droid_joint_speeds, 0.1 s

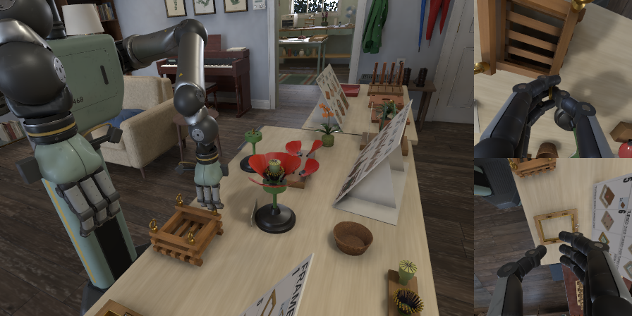R joints 138 48 -134 97 -81 28 136, 526 -373 321, 0 0 -100, 99 -12 0, 20, tips 0 -20 145, 23 18 147, 0 18 146, -23 18 147. L joints 104 -4 -124 76 -58 21 94, 557 -44 112, 0 -1 -100, -20 98 -1, 0, tips 0 3 144, 23 3 144, 0 -8 148, -23 -1 144. Torso joints 744. Base. Camera 919 -588 607, -39 79 -48, 91 41 -7

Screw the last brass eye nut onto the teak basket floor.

[0.00, 0.00, 0.00, 0.00, 0.00, 0.00, 0.00, 0.84, 0.000, 0.000, 0.000, 0.000, 0.000, 0.000, 0.000, 0.000, 0.000, 0.000, 0.000, 0.000, 0.17, -0.19, -0.38, 0.01, 0.37, 0.24, -1.82, 1.00, 0.000, 0.000, 0.000, 0.000, 0.000, 0.000, 0.000, 0.000, 0.000, 0.000, 0.000, 0.000, 0.002, 0.000, 0.000, 0.00]
